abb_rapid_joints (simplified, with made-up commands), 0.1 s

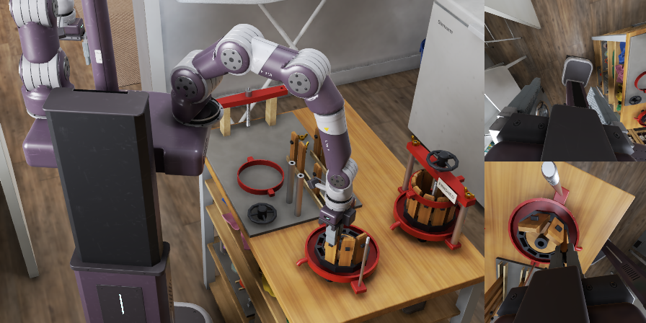R joints 111 48 36 79 -1 16 14, -78 -555 142, 0 0 -100, -83 56 0, 11. L joints 8 8 15 125 0 32 -8, 345 225 386, 0 0 -100, 0 -100 0, 94. Torso joints 906. Base. Camera -1302 -404 1408, 77 6 -64, 8 -100 1
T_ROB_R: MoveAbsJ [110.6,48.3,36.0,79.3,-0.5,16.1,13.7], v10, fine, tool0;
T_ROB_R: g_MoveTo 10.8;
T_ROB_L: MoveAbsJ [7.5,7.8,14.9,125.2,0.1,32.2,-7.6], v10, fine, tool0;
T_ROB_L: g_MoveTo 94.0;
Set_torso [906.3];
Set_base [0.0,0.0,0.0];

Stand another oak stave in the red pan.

T_ROB_R: MoveAbsJ [110.6,48.4,36.2,79.2,-0.5,15.6,13.7], v10, fine, tool0;
T_ROB_R: g_MoveTo 0.0;
T_ROB_L: MoveAbsJ [7.4,7.8,14.9,125.2,0.0,32.2,-7.4], v10, fine, tool0;
